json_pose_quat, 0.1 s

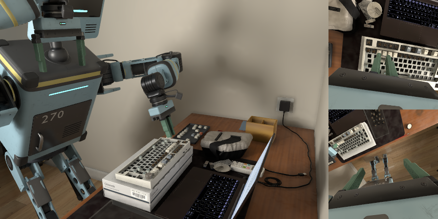R 400 -149 1216, 1 0 -100, 0 -100 0, 110. L 497 208 906, 34 5 -94, 13 -99 -1, 15. Base. Camera 1073 -561 1319, -59 75 -31, 79 61 -2
{"right": {"position": [0.400, -0.149, 1.216], "rotation": [0.001, -1.000, 0.000, -0.004], "gripper": 0.110}, "left": {"position": [0.497, 0.208, 0.906], "rotation": [0.016, -0.983, -0.062, -0.174], "gripper": 0.015}, "base": [0.000, 0.000, 0.000]}

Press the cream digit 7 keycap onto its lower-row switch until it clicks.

{"left": {"position": [0.515, 0.159, 0.902], "rotation": [0.016, -0.981, -0.075, -0.179], "gripper": 0.012}}
